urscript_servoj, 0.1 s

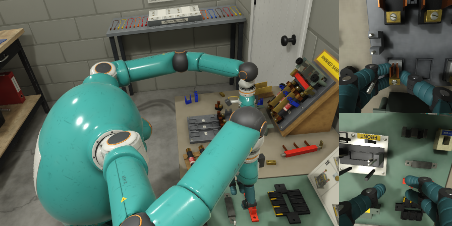R joints 119 120 -77 126 114 -98 -49, 328 -405 173, -1 0 -100, 13 99 0, 28, tips 0 -23 145, 12 22 147, -12 22 147. L joints 109 29 -69 67 90 -90 -50, 569 -22 37, -2 -8 -100, 34 94 -8, 10, tips 0 13 145, 12 -13 145, -12 -14 146. Torso joints 408. Base. Camera 82 -790 772, 18 79 -59, 95 -30 -11
servoj([2.0715, 2.0987, -1.3461, 2.1941, 1.9924, -1.7122, -0.8521]) # right
rq_move(199) # right
set_thumb([0.000, -0.023, 0.145]) # right
set_index([0.012, 0.022, 0.147]) # right
set_middle([-0.012, 0.022, 0.147]) # right
servoj([1.8992, 0.5119, -1.1975, 1.1653, 1.5645, -1.5744, -0.8668]) # left
rq_move(236) # left
set_thumb([0.000, 0.013, 0.145]) # left
set_index([0.012, -0.013, 0.145]) # left
set_middle([-0.012, -0.014, 0.146]) # left
set_torso([0.408])
set_base([0.000, 0.000, 0.0000])

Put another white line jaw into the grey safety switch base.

servoj([2.0749, 2.0986, -1.3423, 2.1917, 1.9945, -1.7165, -0.8517]) # right
servoj([1.9021, 0.5090, -1.2009, 1.1629, 1.5602, -1.5827, -0.8676]) # left
rq_move(255) # left
set_thumb([0.000, 0.000, 0.139]) # left
set_index([0.012, -0.002, 0.142]) # left
set_middle([-0.012, -0.002, 0.142]) # left
